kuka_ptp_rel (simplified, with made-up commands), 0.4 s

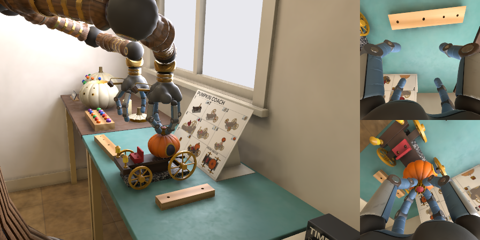R joints 54 83 -108 116 75 -77 50, 585 -234 187, 0 0 -100, 97 26 0, 25, tips 0 -22 177, 22 0 178, 0 22 177, -22 0 178. L joints 37 72 -103 115 68 -86 37, 557 65 168, 0 0 -100, -73 68 0, 136, tips 0 78 179, 77 0 179, -1 -78 179, -78 1 179. Torso joints 462. Base. Camera 196 -1237 546, 39 87 -29, 91 -40 3

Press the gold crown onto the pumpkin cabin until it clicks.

R: PTP_REL {A1 -0.26, A2 -1.27, A3 -1.12, A4 -1.16, A5 -1.35, A6 0.65, A7 -0.37}
R: GRIP(8.4)
R: SET_thumb({thumb_x 0.0, thumb_y 11.2, thumb_z -12.1})
R: SET_index({index_x -15.2, index_y -1.0, index_z -19.1})
R: SET_middle({middle_x 1.0, middle_y -15.2, middle_z -18.1})
R: SET_ring({ring_x 14.2, ring_y 0.1, ring_z -18.1})
L: PTP_REL {A1 -0.08, A2 -0.01, A3 0.03, A4 -0.24, A5 0.08, A6 0.03, A7 -0.15}
L: GRIP(136.9)
